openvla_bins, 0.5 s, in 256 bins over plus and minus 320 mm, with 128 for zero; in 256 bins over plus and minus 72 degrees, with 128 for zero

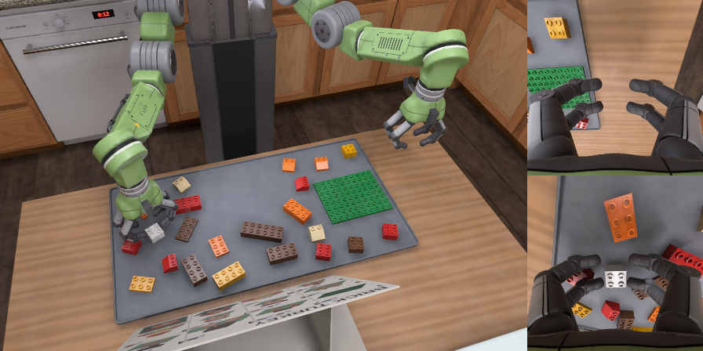R -263 119 930, 0 64 77, 77 -48 41, 34, tips 18 -25 130, 18 25 131, -18 24 130, -18 -24 130. L 358 -82 986, 0 65 76, 98 -16 14, 34, tips 18 25 130, 18 -25 130, -18 -25 130, -18 24 130. Base. Camera 806, 0 -65 -76

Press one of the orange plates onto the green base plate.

126 124 124 128 127 127 69 128 128 128 128 128 128 128 128 128 128 128 128 113 133 126 128 130 130 52 128 127 128 128 129 128 128 129 128 128 127 128 128 128 128
